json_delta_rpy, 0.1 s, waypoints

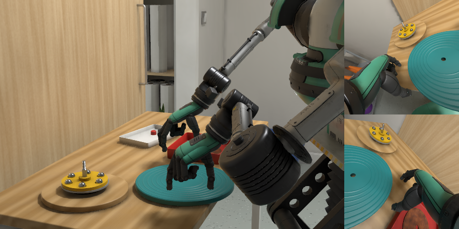R 327 -388 861, 0 8 -100, 100 -10 0, 80, tips 15 -1 124, 24 94 125, 7 94 125, -10 40 66, -22 39 59. L 326 -102 863, 1 -8 -100, -100 -1 -1, 55, tips 15 1 124, 15 -94 126, 6 -44 74, -10 -40 66, -21 -39 60. Base. Camera 416 921 1292, -5 -97 -25, -100 5 -1

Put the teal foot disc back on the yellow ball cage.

{"right": {"position": {"x": 0.0, "y": 0.0, "z": -16.0}, "rotation": {"roll": -0.1, "pitch": 0.2, "yaw": 0.0}, "thumb": {"thumb_x": 0.1, "thumb_y": -0.8, "thumb_z": 0.0}, "index": {"index_x": 0.2, "index_y": -0.3, "index_z": 0.3}, "middle": {"middle_x": -0.1, "middle_y": -0.3, "middle_z": 0.0}, "ring": {"ring_x": -0.1, "ring_y": -0.2, "ring_z": -0.6}, "little": {"little_x": 0.2, "little_y": -0.1, "little_z": 0.0}}, "left": {"position": {"x": 0.0, "y": 0.0, "z": -14.0}, "rotation": {"roll": -0.3, "pitch": 0.0, "yaw": -0.1}, "thumb": {"thumb_x": 0.1, "thumb_y": -0.8, "thumb_z": 0.6}, "index": {"index_x": 0.0, "index_y": -0.2, "index_z": 0.0}, "middle": {"middle_x": 0.0, "middle_y": 0.0, "middle_z": 0.1}, "ring": {"ring_x": 0.0, "ring_y": 0.0, "ring_z": 0.1}, "little": {"little_x": 0.0, "little_y": 0.0, "little_z": 0.3}}, "base": {"forward": 0.1, "left": 0.1, "turn_left": 0.0}}
